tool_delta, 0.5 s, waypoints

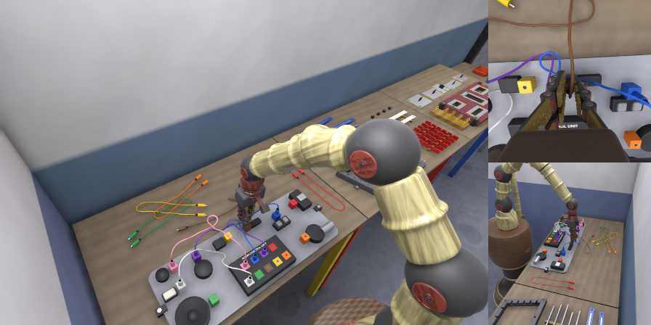R 60 860 587, -2 100 4, 81 -1 58, 12. Base. Camera 1755, 4 70 71, 100 -6 0

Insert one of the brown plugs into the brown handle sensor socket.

R502500501500501500510 B500500500
